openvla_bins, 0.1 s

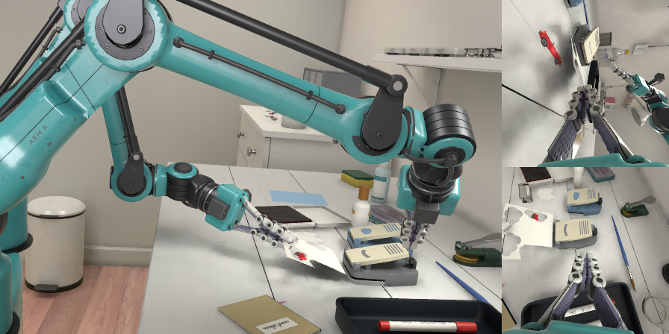R 269 119 897, 6 63 78, 97 14 -19, 0. L 62 138 1014, 81 42 -41, 38 -91 -18, 1. Camera 394, 10 -97 -21

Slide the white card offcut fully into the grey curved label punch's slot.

128 128 128 128 128 128 1 128 128 128 128 128 128 0
